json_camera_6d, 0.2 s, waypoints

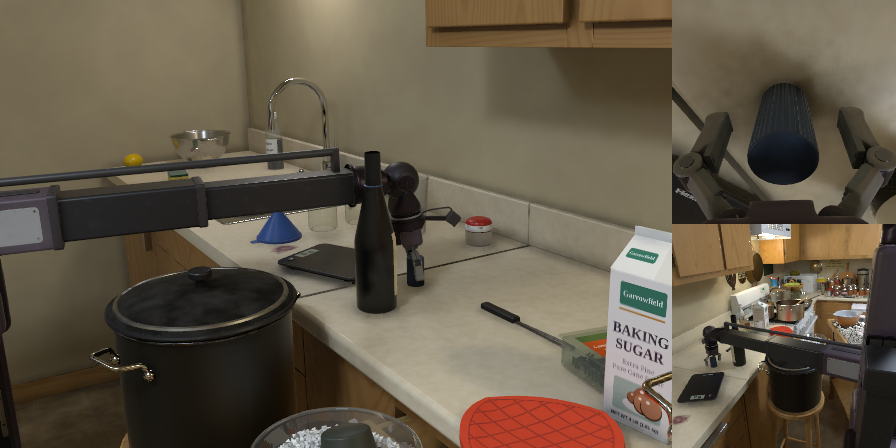R 163 99 1483, 19 94 27, 8 26 -96, 67. Camera 1428, -4 -96 -26
{"arm": {"position": [0.163, 0.099, 1.483], "rotation": [0.978, -0.207, 0.021, 0.076, 0.259, -0.963], "gripper": 0.067}}

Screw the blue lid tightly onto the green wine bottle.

{"arm": {"position": [0.162, 0.101, 1.484], "rotation": [0.994, -0.098, 0.053, 0.076, 0.254, -0.964], "gripper": 0.054}}
